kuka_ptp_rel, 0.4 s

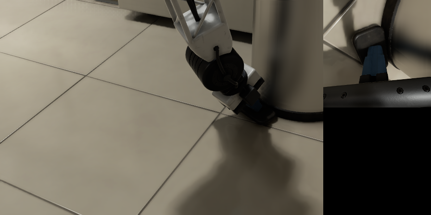R joints 59 89 24 46 25 -15 -106, 518 -874 32, 20 -54 -82, 28 -77 57, 0. Camera -319 -507 684, 80 -15 -58, -24 -97 -8

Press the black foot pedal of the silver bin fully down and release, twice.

PTP_REL {A1 0.00, A2 -2.22, A3 0.82, A4 1.72, A5 -0.53, A6 -0.30, A7 0.55}
GRIP(0.1)
